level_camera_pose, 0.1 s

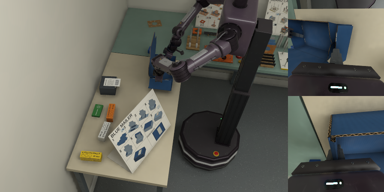R 157 1535 1689, -37 93 5, -16 -1 -99, 9. L 110 1442 1397, 6 93 37, -16 37 -92, 0. Base. Camera 2382, 0 76 65, 100 0 0
R539884672463593505484499401009 L528860599506593537484537408000 B500500500

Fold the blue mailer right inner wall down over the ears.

R539884672463593506485500401004 L527859606499592538482537409040
